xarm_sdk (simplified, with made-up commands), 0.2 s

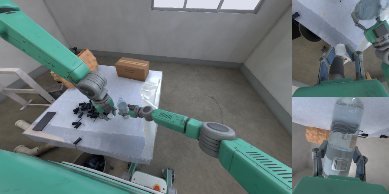R 461 281 100, 16 92 -37, -99 17 0, 62. L 326 267 244, 0 0 -100, 84 -54 0, 31. Base. Head 14 49. Camera 119 22 691, 64 16 -75, 25 -97 0
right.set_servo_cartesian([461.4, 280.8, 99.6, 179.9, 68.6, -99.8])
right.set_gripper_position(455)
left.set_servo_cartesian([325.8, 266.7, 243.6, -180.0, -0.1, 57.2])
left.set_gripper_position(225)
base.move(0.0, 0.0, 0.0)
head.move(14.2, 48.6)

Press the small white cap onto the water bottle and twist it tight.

right.set_servo_cartesian([461.6, 281.0, 100.0, 179.8, 68.5, -100.0])
right.set_gripper_position(387)
left.set_servo_cartesian([357.6, 268.2, 280.1, -179.9, 0.0, 65.7])
left.set_gripper_position(0)
base.move(0.0, 0.1, 0.0)
